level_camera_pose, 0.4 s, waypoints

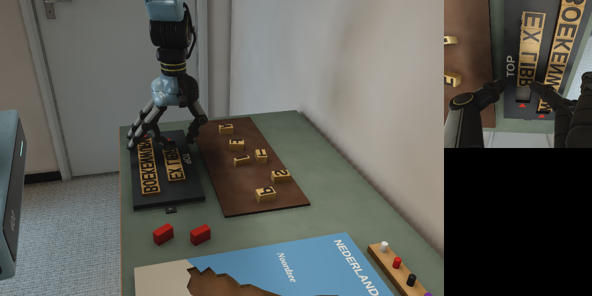R -112 473 879, 0 100 0, -97 0 -25, 44, tips 0 -34 175, 30 118 163, 0 33 178, -30 116 164. Camera 536, 0 50 87, 100 -1 0
R472618470500600500403500475044t500500500i500500500m500500500r500500500

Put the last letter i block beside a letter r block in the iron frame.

R509618463496600499408496462045t500501500i500508493r500508494
